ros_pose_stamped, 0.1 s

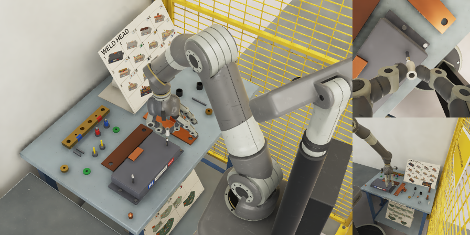R 438 -210 145, -7 -4 -100, -88 -47 8, 9, tips 0 -17 175, 30 98 176, 0 15 177, -30 98 176. Camera -68 748 1446, 29 -59 -75, -90 -44 0
pose: {position: {x: 0.4382, y: -0.2099, z: 0.1449}, orientation: {x: 0.857, y: -0.514, z: -0.019, w: 0.038}}
gripper: {position: 0.0088}
thumb: {thumb_x: 0.0000, thumb_y: -0.0170, thumb_z: 0.1754}
index: {index_x: 0.0303, index_y: 0.0979, index_z: 0.1756}
middle: {middle_x: 0.0000, middle_y: 0.0150, middle_z: 0.1773}
ring: {ring_x: -0.0303, ring_y: 0.0979, ring_z: 0.1756}

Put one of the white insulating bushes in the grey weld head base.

pose: {position: {x: 0.4374, y: -0.2081, z: 0.1329}, orientation: {x: 0.858, y: -0.512, z: -0.022, w: 0.034}}
gripper: {position: 0.0000}
thumb: {thumb_x: 0.0000, thumb_y: -0.0092, thumb_z: 0.1718}
index: {index_x: 0.0303, index_y: 0.0978, index_z: 0.1757}
middle: {middle_x: 0.0000, middle_y: 0.0021, middle_z: 0.1720}
ring: {ring_x: -0.0303, ring_y: 0.0978, ring_z: 0.1757}
